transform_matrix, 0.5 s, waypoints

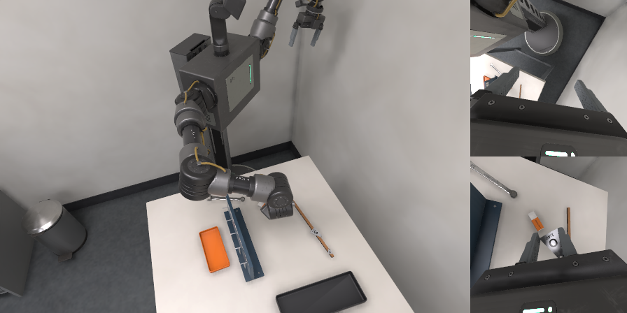R 460 -334 116, -32 51 -80, 34 85 40, 37. L 293 269 439, -19 -19 -96, 53 80 -27, 110. Base. Camera 705 -869 1029, -40 54 -74, 85 52 -8
right matrix: -0.881 0.345 -0.325 0.460 0.146 0.849 0.507 -0.334 0.451 0.399 -0.798 0.116; gripper: 0.037
left matrix: -0.825 0.533 -0.189 0.293 0.563 0.803 -0.194 0.269 0.048 -0.266 -0.963 0.439; gripper: 0.110
base: 0.000 0.000 0.000

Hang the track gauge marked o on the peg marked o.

right matrix: -1.000 0.005 0.015 0.417 0.014 0.698 0.716 -0.469 -0.006 0.716 -0.698 0.166; gripper: 0.031
left matrix: -0.825 0.533 -0.188 0.294 0.563 0.803 -0.193 0.269 0.048 -0.265 -0.963 0.439
